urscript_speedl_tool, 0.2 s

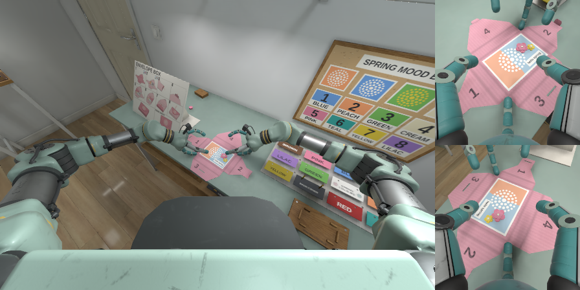R 76 561 423, -78 61 14, 45 39 80, 105, tips 0 -60 147, 52 30 147, -52 32 146. L -81 562 428, 78 61 14, 45 -40 -80, 105, tips 0 60 147, 52 -30 146, -53 -29 146. Base. Head 0 52. Camera 620, 0 79 61, 100 0 0

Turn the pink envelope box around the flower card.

speedl(in_tool([-0.064, -0.106, -0.004, 0.00, 0.00, 0.00]), a=5) # right
rq_move(64) # right
set_thumb([0.000, 0.000, 0.000]) # right
set_index([0.000, 0.000, 0.000]) # right
set_middle([0.000, 0.000, 0.000]) # right
speedl(in_tool([0.091, -0.081, 0.050, 0.00, 0.00, 0.00]), a=5) # left
rq_move(61) # left
set_thumb([0.000, 0.000, 0.000]) # left
set_index([0.000, 0.000, 0.000]) # left
set_middle([0.000, 0.000, 0.000]) # left
set_base([0.000, 0.000, 0.00])
set_head([0.00, 0.00])
